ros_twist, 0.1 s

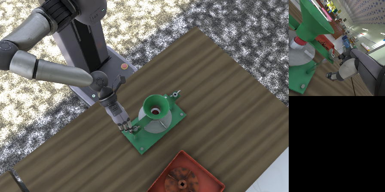R 536 -270 154, 30 -8 -95, 92 -24 31, 31, tips 12 10 105, 12 70 105, 5 37 63, -8 34 56. Base. Camera 771 -437 1139, -25 28 -93, 74 67 0

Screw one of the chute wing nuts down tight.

twist: {linear: {x: -0.005, y: 0.002, z: 0.001}, angular: {x: 0.00, y: 0.00, z: 0.00}}
gripper: {position: 0.030}
thumb: {thumb_x: 0.000, thumb_y: 0.000, thumb_z: 0.000}
index: {index_x: 0.010, index_y: 0.008, index_z: 0.000}
middle: {middle_x: 0.000, middle_y: 0.000, middle_z: 0.000}
ring: {ring_x: 0.000, ring_y: 0.000, ring_z: 0.000}
cmd_vel: {linear: {x: 0.000, y: 0.000}, angular: {z: 0.00}}
